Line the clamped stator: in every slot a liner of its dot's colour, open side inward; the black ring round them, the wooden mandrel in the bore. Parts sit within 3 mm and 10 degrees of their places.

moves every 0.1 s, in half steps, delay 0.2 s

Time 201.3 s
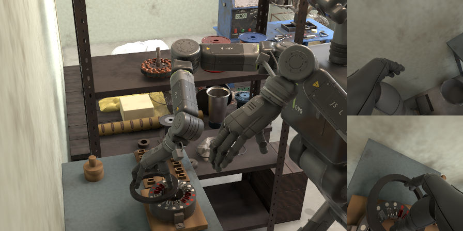C530 R490712511506600500401506510088t515501626i523604625m507603626r490540566l479539559e511640584 L536634437500600500594500534096t515512623i521394624m504394625r487393622l472396602e608626399

R538520516i503519490m497531489e500508508
R521522510e500512500
R510516506m497531488
Rt503455479i503519490m497532488
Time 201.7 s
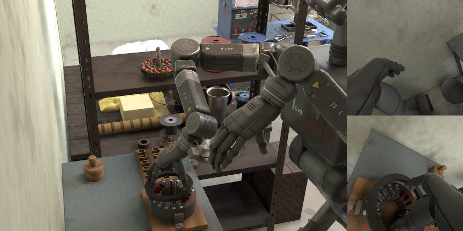C530 R499715514508600499401508510087t516502627i523605625m507604626r490540566l479539559e511641587 L536634437500600500594500534096t515512623i521394624m504394625r487393622l472396602e608627399

R500502502t504455479i503519490
Ri503519490
Rm496532487
hold
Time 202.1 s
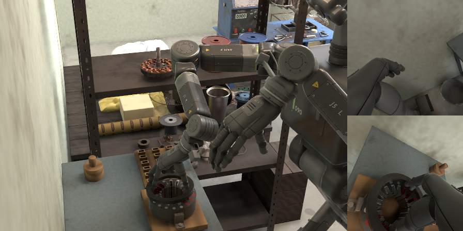C530 R500717515508600499401508510087t517503627i523605624m507605626r490540566l479539559e511642587 L536634437500600500594500534096t515512623i521394624m504394625r487393622l472396602e608626399

R502500502m496533487
R502506502504500499500
R500510502i504520489
R500510502504500499500m496533486
R503508503
R509504502
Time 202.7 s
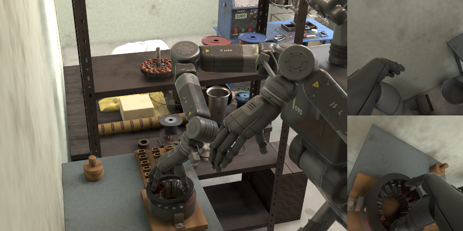C530 R500719515509600501401509510087t517503627i523606624m507605626r490540566l479539559e511643586 L536634437500600500594500534096t515512623i521394624m504394625r487393622l472396602e608626399

R513500501
R515498501498500502500m495533487
R513500501499500506500
R509506502501500512500
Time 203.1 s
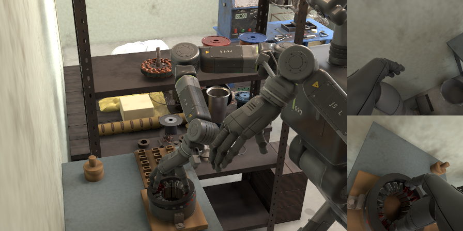C530 R501720515509600502401509510087t517503627i523606624m507605625r490540566l479539559e511644586 L536634437500600500594500534096t515512623i521394624m504394625r487393622l472396602e608626399

R504506501501500514500
R500502502500500510500
R498498502i505520489
hold
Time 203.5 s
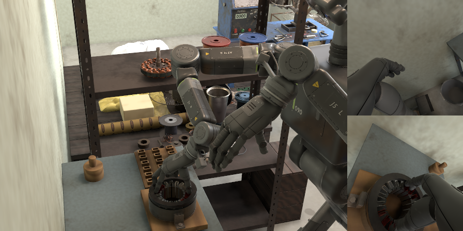C530 R502721515502600502401502510087t517503627i523606624m507605625r490540566l479539559e511645584 L536634437500600500594500534096t515512623i521394624m504394625r487393622l472396602e608626399

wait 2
Rt504454478
R498500502t500481495i502503499m498508498
R493500504t499490497i501492501m499494500
R491500504t499493498i500489501m500490500
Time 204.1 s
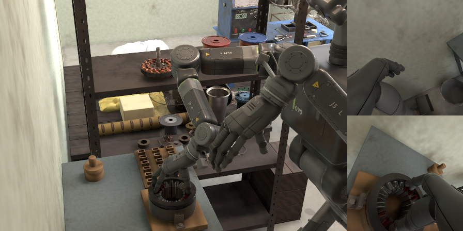C530 R502721515501600502401501510087t517503627i523606624m507605626r490540566l479539559e511645584 L536634437500600500594500534096t515512623i521394624m504394625r487393622l472396602e608626399

R495498503i500495500m500496500
Ri500496500m500496500
Ri500497500m500497500
R500498502t499501501
